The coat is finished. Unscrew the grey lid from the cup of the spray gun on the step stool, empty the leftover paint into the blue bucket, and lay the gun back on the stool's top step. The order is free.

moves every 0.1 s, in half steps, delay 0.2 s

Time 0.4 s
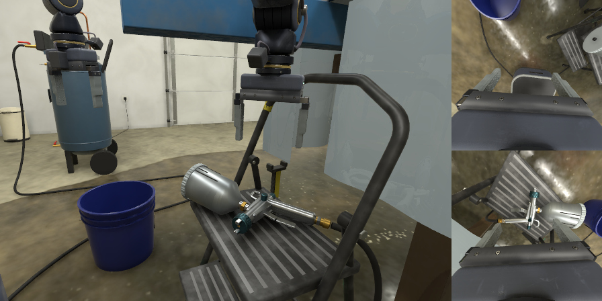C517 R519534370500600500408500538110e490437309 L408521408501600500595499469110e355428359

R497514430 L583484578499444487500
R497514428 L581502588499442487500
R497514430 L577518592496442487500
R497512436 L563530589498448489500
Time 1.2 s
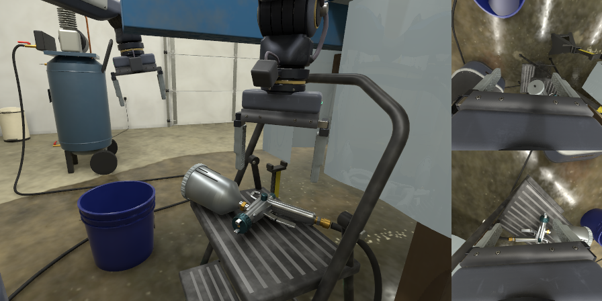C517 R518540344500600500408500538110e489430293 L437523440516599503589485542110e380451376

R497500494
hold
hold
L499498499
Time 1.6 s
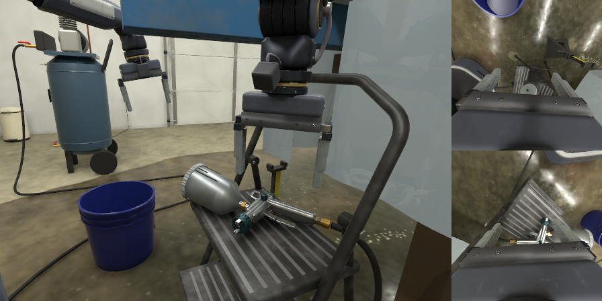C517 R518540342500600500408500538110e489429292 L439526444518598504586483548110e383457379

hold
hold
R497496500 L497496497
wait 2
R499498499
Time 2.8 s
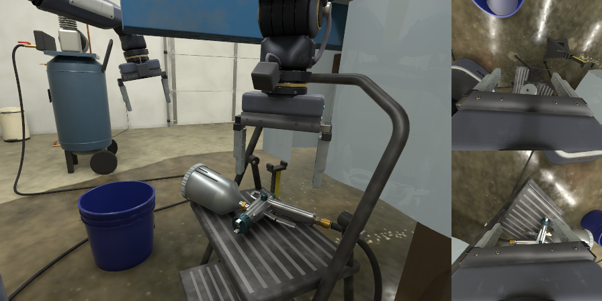C517 R518541342500600500408500538110e489430292 L439526444518598504586482548110e383458379

R497550500e504548507 L499552499e500548503
R499546501e503546506 L499546499e501546501
R500538500e501542501 L499538499e501544501
R499538499e500542500 L499536499e501544501
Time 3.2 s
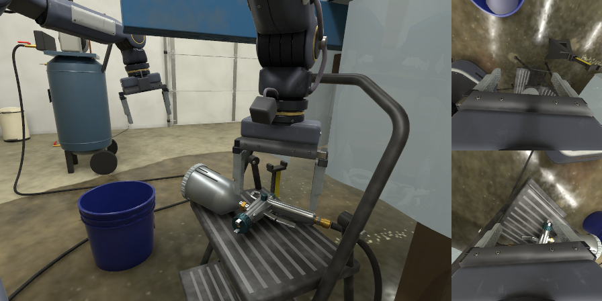C517 R518551342500600500408500538110e489439292 L439537444518598504586483548110e383467379

R499536499e500542500 L499536499e501544501
R499528499e497538497 L499528499e501542499
R500514500e496526496 L499514499e501528499
Le501514501
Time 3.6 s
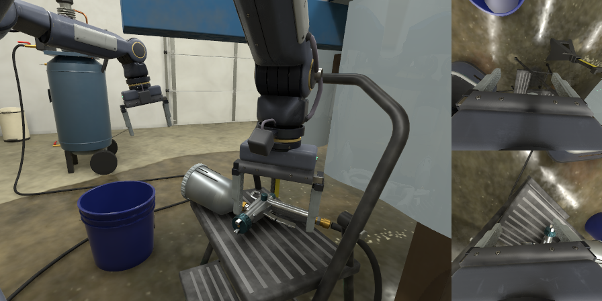C517 R518560342500600500408500538110e489448292 L439546444518598504586482548110e383476379

R497498500
hold
hold
hold
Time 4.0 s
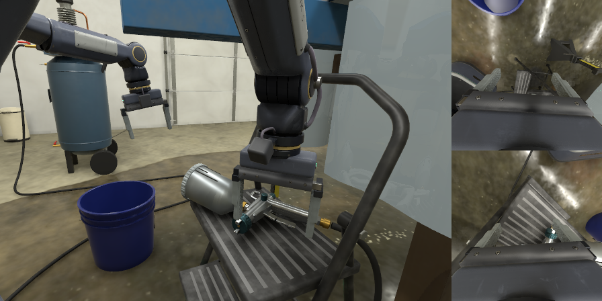C517 R518562342500600500408500538110e489451291 L439547444518598504586482548110e383479379

L500502497
L508508491499498501500
L521514479498496504500e510512502
L533522465497494505500e513514502
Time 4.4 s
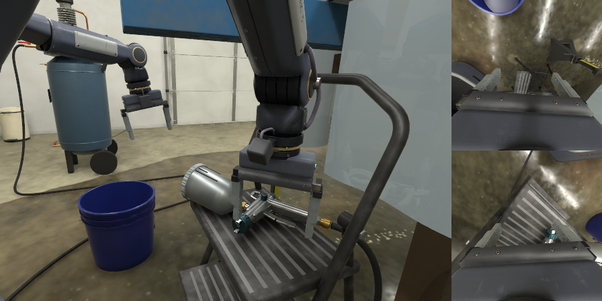C517 R518562342500600500408500538110e489451291 L440548444518598504586483548110e383479379

L544532453495492507500e518518502
L556536442495490507500e523524501
L565538431495488507500e525528501
L571536423498488507500e528530499
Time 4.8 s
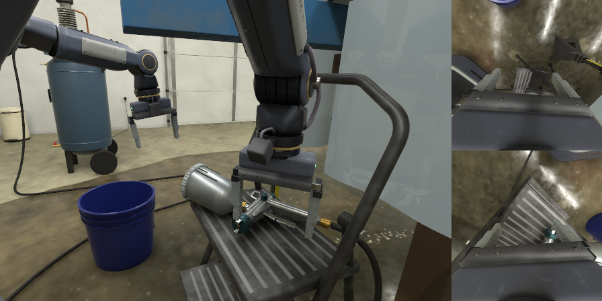C517 R518562342500600500408500538110e489451291 L448554436513599502584488553110e386481379

L577532418501486504500e530530497
L580526418503486500500e530532497
L583518415503484497500e530534495
L581510417506482495500e530534495
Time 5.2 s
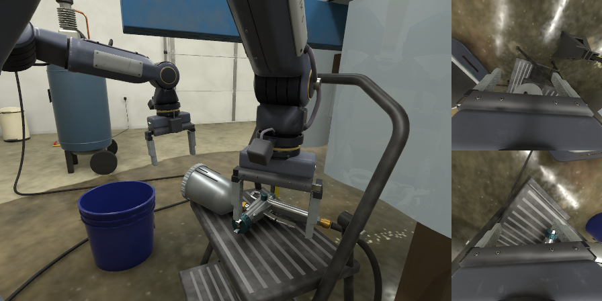C517 R518562342500600500408500538110e489451291 L464562419509600502579492561110e392487379

L578502419506482492500e526534493
L572496425505484488500e524530494
L563490436504484486500e522528494
L556486445504484486500e519526494
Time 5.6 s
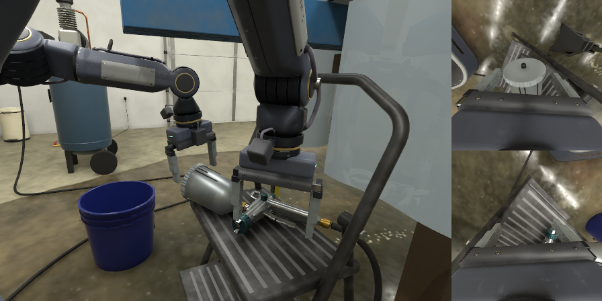C517 R518562342500600500408500538110e489451292 L481563401512599507570486570110e398494377

L545486454502486487500e516522494
L530488468501490489500e511514498
L520492480499494493500e506510497
L508496491
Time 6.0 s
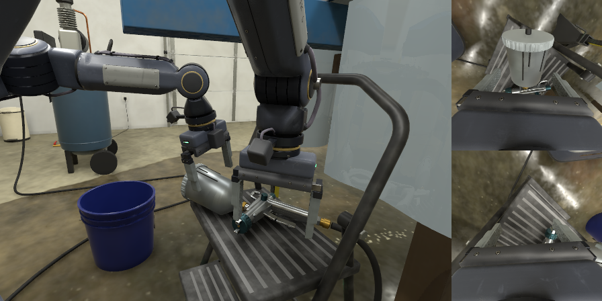C517 R518562342500600500408500538110e489451291 L493561390520597511560479577110e402499376

hold
L499498499
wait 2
L501510501
L505530503501498499500
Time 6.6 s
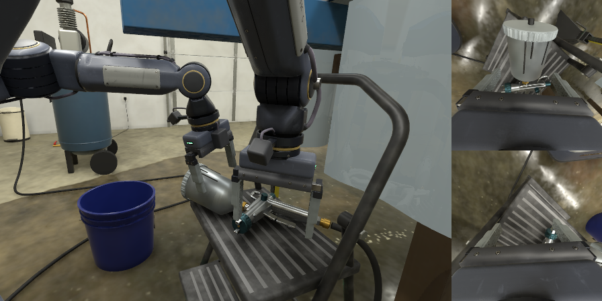C517 R518562342500600500408500538110e489451292 L495561388522597511559478578110e403500375

L510550505
L512562508500498500495
L512562508
L511558506
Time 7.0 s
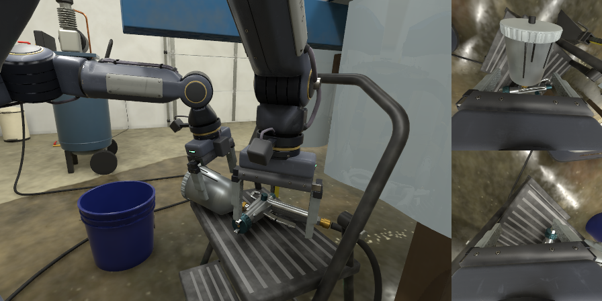C517 R518562342500600500408500538110e489451292 L496567389522597511558477578110e405504375

L507542505e512536495
L505524503501500499460
L501512501500500500460
L500504500500500500460
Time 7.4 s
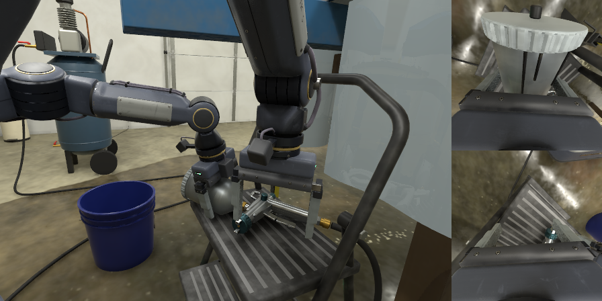C517 R518562342500600500408500538110e489451291 L499579391522597511558478579105e409512373

L500504497499500499490
L500504497499500499490
L500504497499500499490
hold
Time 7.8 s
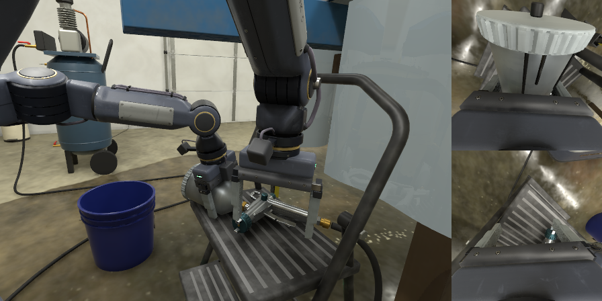C517 R518562342500600500408500538110e489451291 L499580391522597511558478579087e409513373

hold
hold
hold
R507484499501502499500 L500498497500500500500
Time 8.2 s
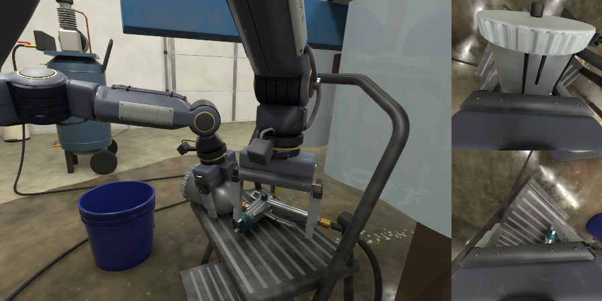C517 R518562342500600500408500538110e489451291 L499580391522597511558478579087e409513373

R517470498500506497500 L500490497
R527452497500508497500 L500480497503500500500
R533438498502510496500 L500466497507500502500
R541420498502514493500 L502452496511500501500
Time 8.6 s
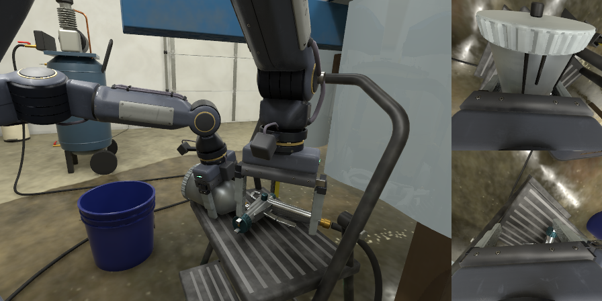C517 R520559342501600500408501540110e488450290 L499580391522597511557478579087e409513373

R546406497502518493500 L505444493516498499500
R547390498503522492500 L506432486523500498500
R543384500505526490500 L508426482533500500500
R530386500505526490500 L510426478540500502500
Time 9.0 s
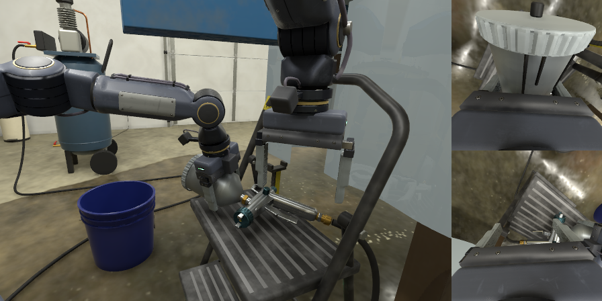C517 R529543342505600501413503549110e485448285 L499573390518596520558473577087e411507369

R518394502503526492500 L511432477544500504500e527464455
R504406504503524492500 L511436477545502505500e530472449
R494418505506522492500 L510436475546504507500
R483428505506522492500 L507436475545504508500
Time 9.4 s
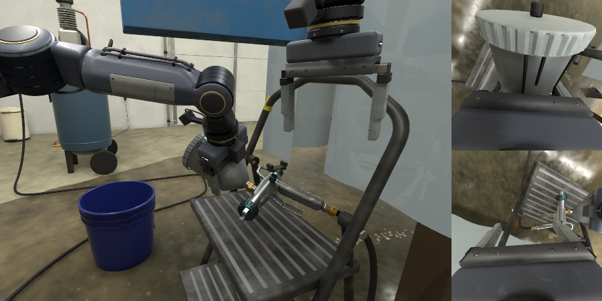C517 R536519342511599503425507565110e480445281 L501559386513587547560455567087e416497360

R474430507505522493500 L507436472546506510500
R464438508505520493500 L507438472546508513500
R458446508505520493500 L507440469543508515500
R449450508506520492500 L506438468540508518500
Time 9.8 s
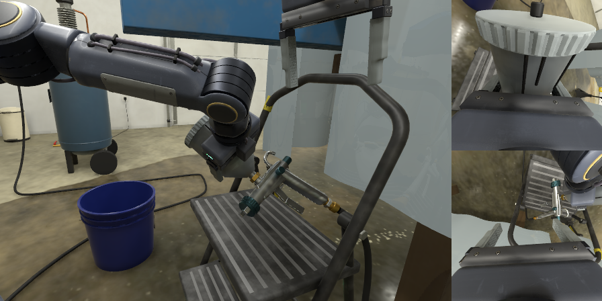C517 R533502343518598504437508577110e477443277 L503546380507567574567442546087e422492347

R440450511507520493500 L505434463540510521500
R427454511507520493500 L504434462538512522500
R417460512507522493500 L502434458535512525500
R407466513507520493500 L501436456530510527500e509498459
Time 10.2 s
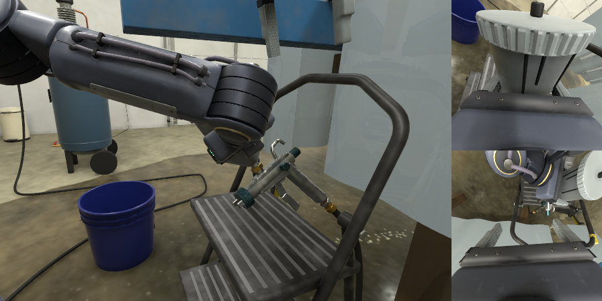C517 R523491345524597506450507586110e473441272 L505534373504542591579444523087e427491333

R407472513507518493500 L501440459524508524500
R420480512506516495500 L500452467517506519500
R433484509506512497500 L500460473512504513500
R454492506504508499500 L498476483506502510500
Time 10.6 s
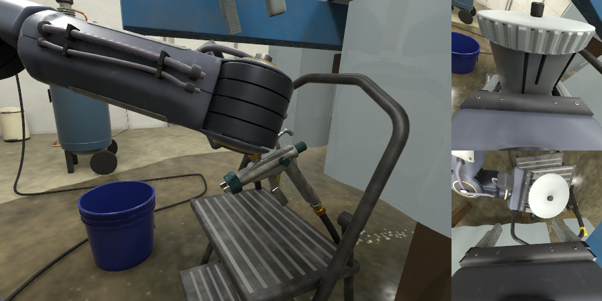C517 R505484348530595507464504593110e471441268 L505521365505523597591460505087e428489325

R473494503 L498484489
R486498502500502500500 L497490494503500503500
hold
hold
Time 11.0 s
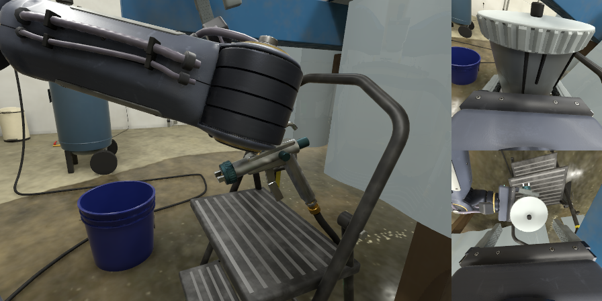C517 R494482350532594508471502596110e471441269 L506516361505518598594467501087e428488321

hold
R503512500
R507526505499500499500
R511540506
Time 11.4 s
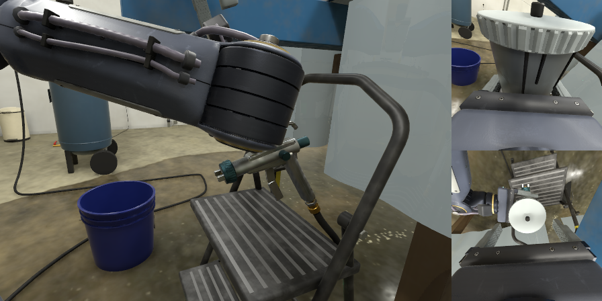C517 R494482350532594508471502596110e471441269 L506516360505517598594467501087e428488321

R514544506499502499500
R514542504
R510536502499500499500
R506522500
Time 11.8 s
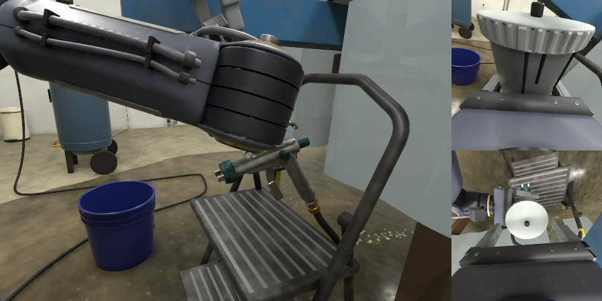C517 R497490351533594507471503596110e471441270 L506516360505517598594467501087e428488321

R503512500500500500460
R500504500500500500460
R497500500500500500460
hold
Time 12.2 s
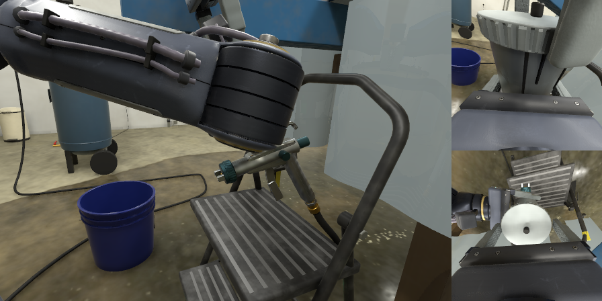C517 R499496352533594506472504596110e471441271 L506516360505517598594467501087e428488321

R499498499500500500460
R497498500501500499490
R497498500501500499490
R497498500500498500490
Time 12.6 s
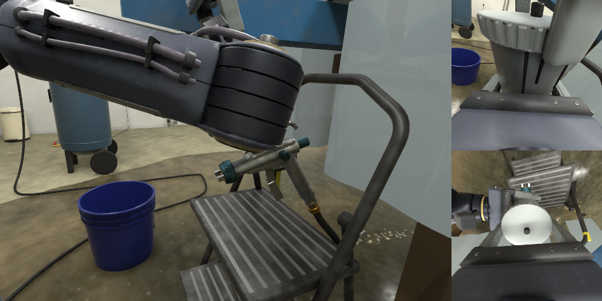C517 R499496352533594505472504596099e471441271 L506516360505517598594467501087e428488321

hold
hold
hold
hold
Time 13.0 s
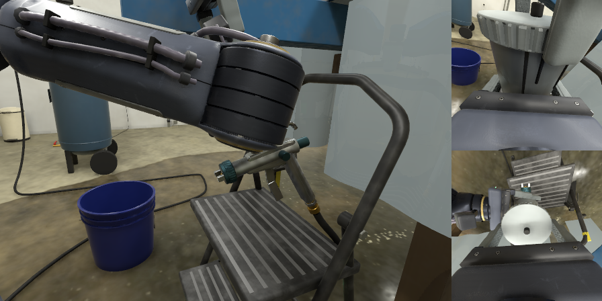C517 R499496352533594506471504596099e471441271 L506516360505518598594467501087e428489321

hold
R497498500496486498500
R497498500490468498500
R499498499482444495500
